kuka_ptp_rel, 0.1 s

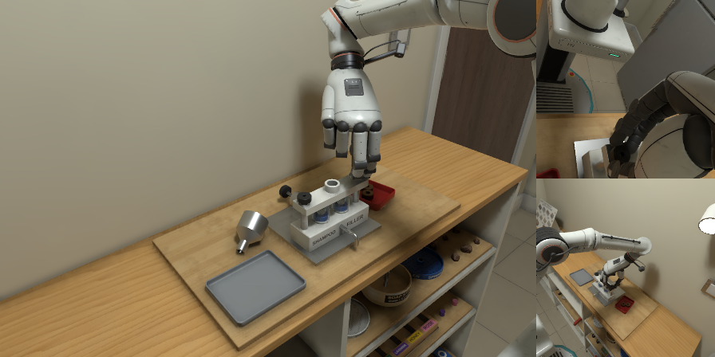R joints 12 33 74 -36 137 154, 556 -67 150, -1 -1 -100, -80 61 0, 17, tips 20 45 176, 34 81 178, 9 85 177, -15 61 79, -31 60 72. Torso joints 504. Base. Camera 63 507 577, 70 -49 -52, -59 -81 -4

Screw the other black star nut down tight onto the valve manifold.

PTP_REL {A1 -0.02, A2 0.26, A3 -0.31, A4 -0.57, A5 0.74, A6 -0.81}
GRIP(3.4)
SET_thumb({thumb_x 0.0, thumb_y -9.0, thumb_z 2.0})
SET_index({index_x 1.0, index_y 3.1, index_z 0.1})
SET_middle({middle_x 0.0, middle_y 4.1, middle_z 1.0})
